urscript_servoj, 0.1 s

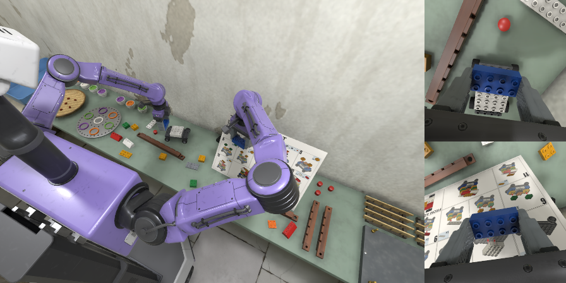R joints 141 55 36 102 -37 -91 75, 499 -325 230, 0 1 -100, 29 96 1, 63. L joints 116 15 41 86 -38 -65 -10, 542 104 98, 0 1 -100, 97 24 0, 63. Torso joints 761. Base. Camera -17 -437 896, 55 26 -79, 42 -91 0
servoj([2.4611, 0.9517, 0.6255, 1.7792, -0.6532, -1.5902, 1.3079]) # right
rq_move(85) # right
servoj([2.0297, 0.2570, 0.7182, 1.5002, -0.6562, -1.1371, -0.1702]) # left
rq_move(85) # left
set_torso([0.761])
set_base([0.000, 0.000, 0.0000])

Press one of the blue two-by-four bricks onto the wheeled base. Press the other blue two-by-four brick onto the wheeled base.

servoj([2.4682, 0.9504, 0.6201, 1.7721, -0.6482, -1.6008, 1.3095]) # right
rq_move(112) # right
servoj([1.9862, 0.2100, 0.7130, 1.4453, -0.6552, -1.1050, -0.1442]) # left
rq_move(112) # left
set_base([0.000, 0.000, 0.0002])
